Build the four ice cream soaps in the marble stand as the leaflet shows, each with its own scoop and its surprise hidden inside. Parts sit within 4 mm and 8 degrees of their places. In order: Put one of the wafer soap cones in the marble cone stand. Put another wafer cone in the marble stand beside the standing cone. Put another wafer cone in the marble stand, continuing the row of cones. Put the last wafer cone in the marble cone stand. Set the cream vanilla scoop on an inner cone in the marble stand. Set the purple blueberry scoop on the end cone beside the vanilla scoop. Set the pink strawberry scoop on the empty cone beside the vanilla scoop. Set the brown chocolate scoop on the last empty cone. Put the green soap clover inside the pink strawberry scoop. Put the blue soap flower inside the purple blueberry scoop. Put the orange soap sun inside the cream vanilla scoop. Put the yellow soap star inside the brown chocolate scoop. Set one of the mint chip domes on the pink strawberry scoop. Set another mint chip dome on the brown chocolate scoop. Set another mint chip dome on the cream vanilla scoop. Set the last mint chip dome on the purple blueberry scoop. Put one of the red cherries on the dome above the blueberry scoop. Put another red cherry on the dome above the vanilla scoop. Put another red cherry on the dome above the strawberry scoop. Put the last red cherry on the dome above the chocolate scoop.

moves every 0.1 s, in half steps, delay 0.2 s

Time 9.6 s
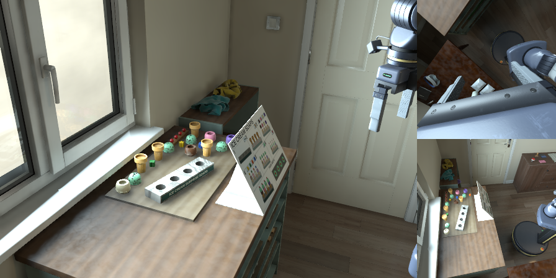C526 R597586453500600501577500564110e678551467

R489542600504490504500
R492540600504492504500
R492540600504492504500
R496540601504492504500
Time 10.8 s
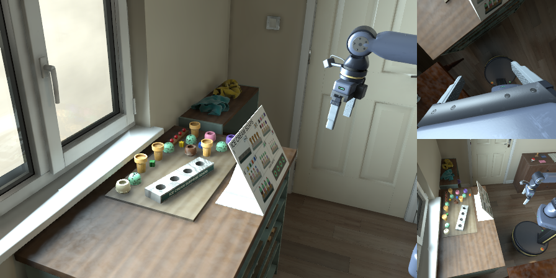C526 R593613515492599506563500577110e676551475

R518536597504492504500
R521538597503492503500
R524538596503492503500
R525536595504492504500
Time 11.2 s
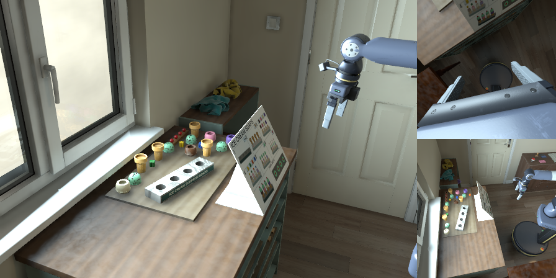C526 R598623540489599507558500582110e671553482

R529536590503492505500
R525528571
R518518549501496501500
R510508525
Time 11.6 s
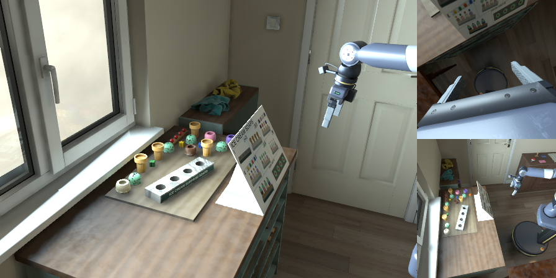C526 R603631560486599508553501585110e668555492

hold
R501498499
hold
hold
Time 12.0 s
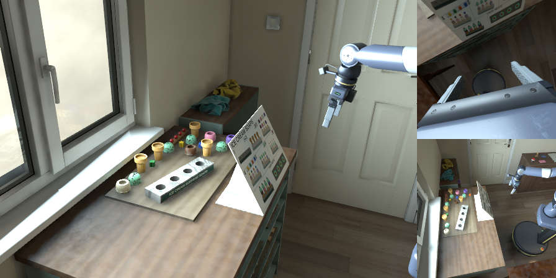C526 R605633565485599508551501586110e667557496

hold
hold
R503498497
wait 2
R503498500
hold
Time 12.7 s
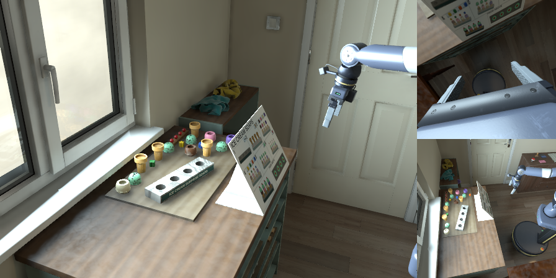C526 R605633565485599508551500586110e667557495

B501499501
B506496503
B512492507
B519488511
B525483515
B530479518
